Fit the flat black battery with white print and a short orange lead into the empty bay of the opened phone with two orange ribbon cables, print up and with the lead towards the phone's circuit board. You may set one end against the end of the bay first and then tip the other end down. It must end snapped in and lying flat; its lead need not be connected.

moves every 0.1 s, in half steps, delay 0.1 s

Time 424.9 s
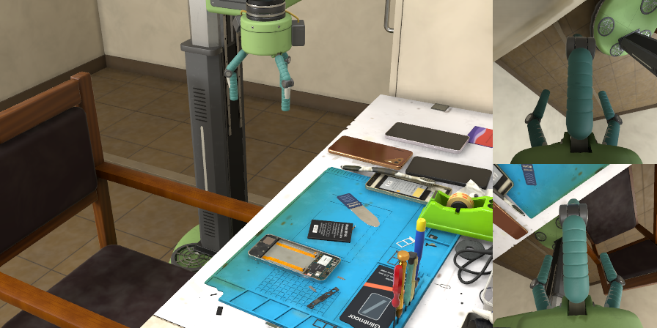C528 R505612514500600500447500415102e448524541 L600611697500600500447500415102e568584751

hold
R500500498
R503502494500504498500
R507506483498510496500e495520488
R513512471497518494500e490538479
R518518456497526492500e487554471
R525524446497534488500e491568465
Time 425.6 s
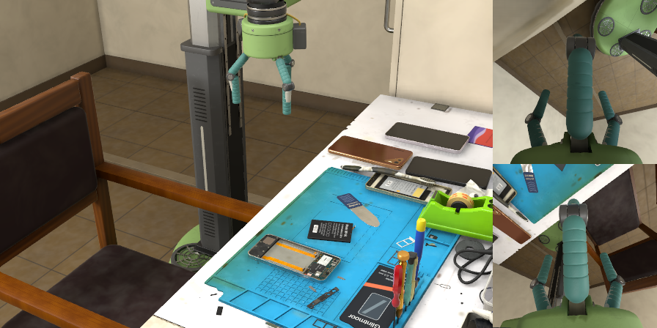C528 R507613509503600499440501420102e447529538 L600611697500600500447500415102e568584751

R530532437497542486500e492582461
R536540432499548486500e498598456
R540548430499554486500e506606455
R544554430501558488500e516614456
R550562433503562488500e526616459
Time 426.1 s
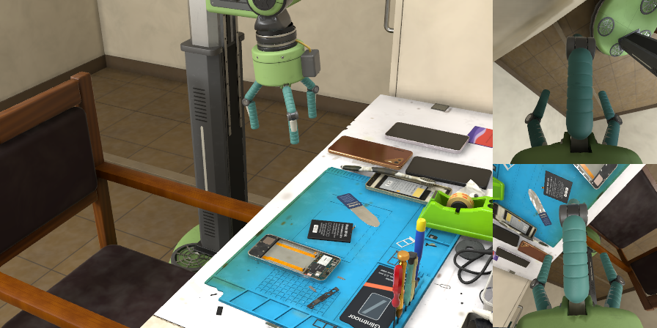C528 R514622495512599496416507446102e447549529 L600611697500600500447500415102e568584751

R555568441505564490500
R560572450507564491500
R563572460507562493500
R564572470510558495500e564602480
R562566480510554497500
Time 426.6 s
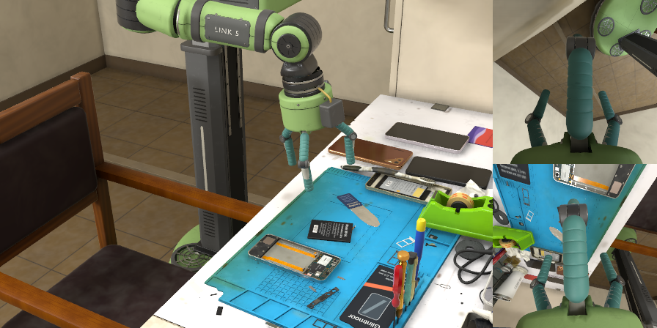C528 R527637485515599495402515489102e458574523 L600611697500600500447500415102e568584751

R559560489508548499500
R554552497506540499500
R546542502506532501500
R534532503504524502500
R524520502502516502500
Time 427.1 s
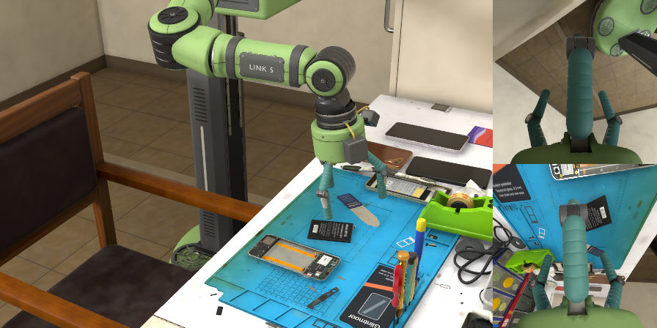C528 R538647484514599497403514519102e470587521 L600611697500600500447500415102e568584751

hold
hold
hold
R502516496500500498479
R503532492
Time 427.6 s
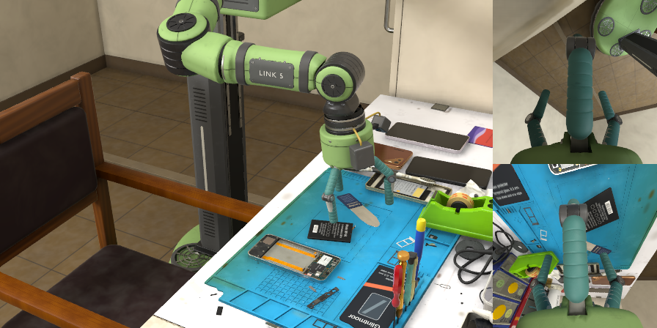C528 R539649484513599496403514522101e472588521 L600611697500600500447500415102e568584751

R503548492502502500500
R504550496
R502542498500502500500
R500532500
R500520500
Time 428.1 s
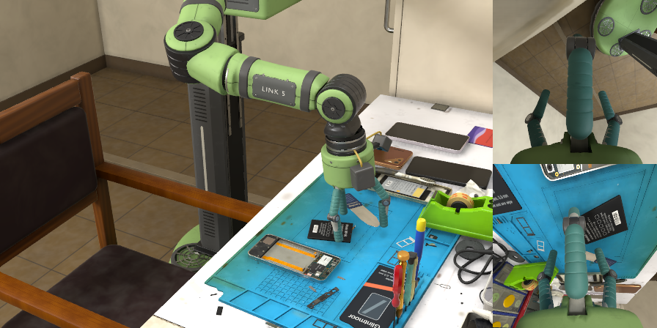C528 R540658483513599497404514523081e474592522 L600611697500600500447500415102e568584751

R500514500
hold
hold
hold
R500500500500500500495
hold
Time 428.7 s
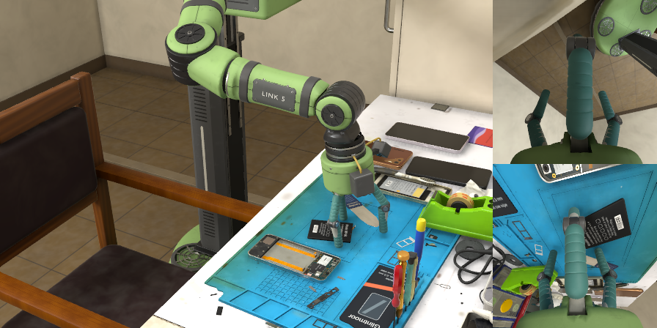C528 R540660483514599497404514523081e474593523 L600611697500600500447500415102e568584751

hold
hold
R500502500500500500481
hold
R500504500
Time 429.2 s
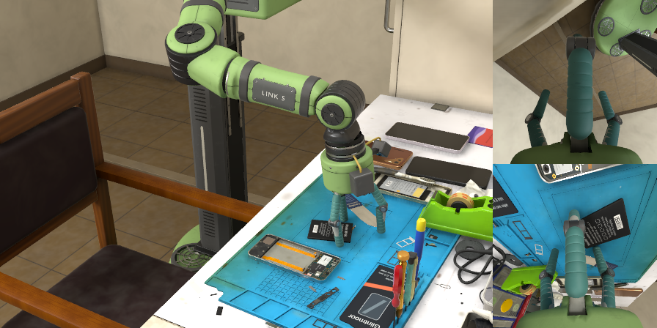C528 R540659483513599497404514523066e474593523 L600611697500600500447500415102e568584751

hold
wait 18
R498490496500506496500
R493476491499512494500
R480456478497520492500
R463448463497524492500
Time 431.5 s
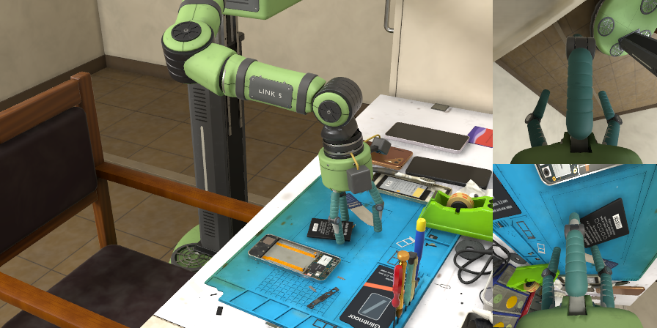C528 R539656482516599495406517529065e471591522 L600611697500600500447500415102e568584751

R440450439495528490500
R425464422495528490500
R420480415495528490500
R425496422495528490500
R440506439495524492500
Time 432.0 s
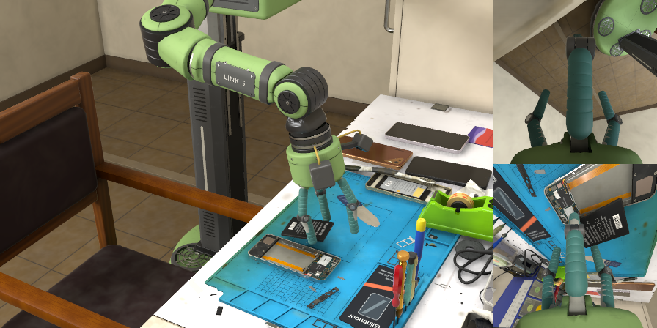C528 R524649467521597489415524546065e463584522 L600611697500600500447500415102e568584751

R458512458495520492500
R478510478498512496500
hold
hold
R500502500
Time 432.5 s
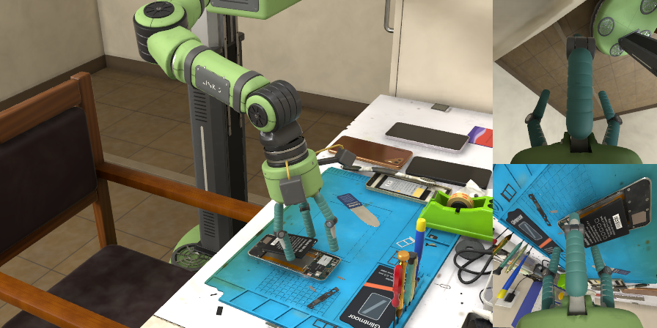C528 R519651461523596485420528554065e462583523 L600611697500600500447500415102e568584751

hold
R500500500
hold
R500504502
R501512506498502500500
R501518508
R501518506
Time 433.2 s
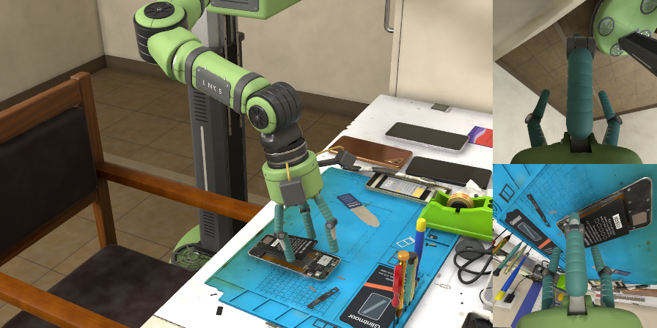C528 R519653462523596484421528554065e461584523 L600611697500600500447500415102e568584751

R498514504
R498514502
R498514502
R500512500502500502500
R500510500502500504500
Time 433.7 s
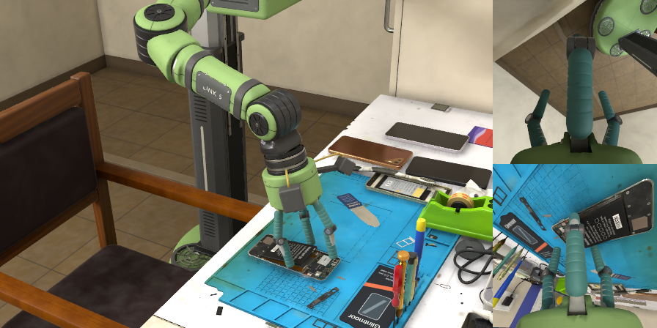C528 R519656463523596484421528554065e461585523 L600611697500600500447500415102e568584751

R502506500503500506500
R502506500
R502504500502500502510
R500502500500500500509
hold
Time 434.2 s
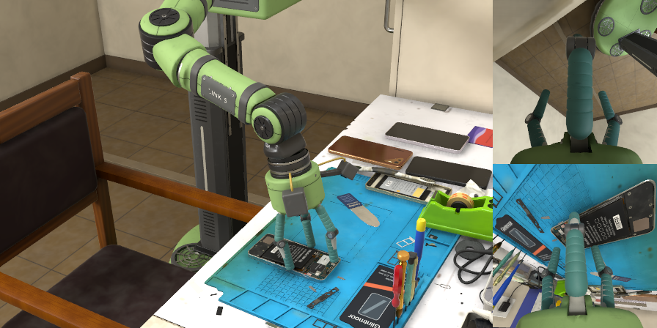C528 R519657463520597486420525554075e464586523 L600611697500600500447500415102e568584751

R500500500
hold
hold
R498492500
R494486503
R485486509
